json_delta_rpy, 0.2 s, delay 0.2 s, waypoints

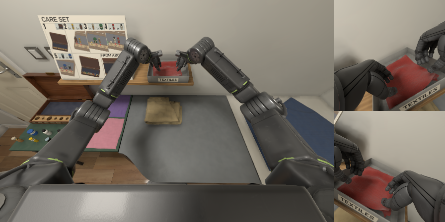R 673 -60 438, 12 34 -93, 99 -1 13, 18, tips 13 24 104, 17 54 105, 3 55 105, -11 55 102, -23 57 91. L 674 43 437, 12 -35 -93, -99 0 -13, 18, tips 13 -24 105, 18 -55 105, 3 -55 105, -10 -55 102, -23 -57 92. Base. Head 0 54. Camera 129 0 794, 58 0 -82, 0 -100 0

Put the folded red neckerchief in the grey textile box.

{"right": {"position": {"x": -7.7, "y": 0.4, "z": 20.1}, "rotation": {"roll": 0.1, "pitch": -2.5, "yaw": 0.2}, "grip": 0.24, "thumb": {"thumb_x": -0.1, "thumb_y": -1.1, "thumb_z": -0.2}, "index": {"index_x": 0.7, "index_y": 0.8, "index_z": 0.0}, "middle": {"middle_x": 0.0, "middle_y": 0.3, "middle_z": 0.2}, "ring": {"ring_x": 0.1, "ring_y": 0.3, "ring_z": 0.6}, "little": {"little_x": 0.0, "little_y": -0.2, "little_z": 0.0}}, "left": {"position": {"x": -8.3, "y": 0.2, "z": 20.2}, "rotation": {"roll": 0.0, "pitch": -2.5, "yaw": 0.0}, "thumb": {"thumb_x": -0.2, "thumb_y": 0.8, "thumb_z": -0.2}, "index": {"index_x": -0.1, "index_y": 0.7, "index_z": 0.1}, "middle": {"middle_x": 0.1, "middle_y": 0.6, "middle_z": -0.1}, "ring": {"ring_x": 0.0, "ring_y": -0.1, "ring_z": 0.0}, "little": {"little_x": 0.0, "little_y": -0.1, "little_z": 0.0}}, "base": {"forward": -0.1, "left": 0.2, "turn_left": 0.0}}
